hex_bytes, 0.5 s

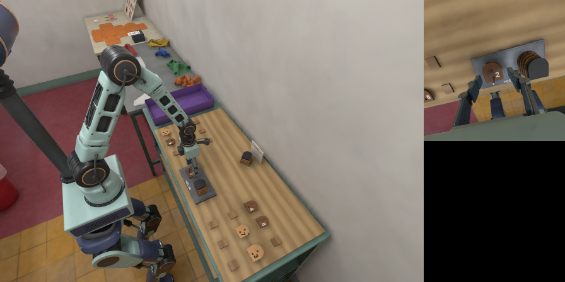R -127 912 679, 0 100 0, 44 0 -90, 71. Base. Camera 995, -2 73 68, 100 3 0

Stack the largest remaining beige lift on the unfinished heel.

8B3C7B57E80180A8007CC800800800
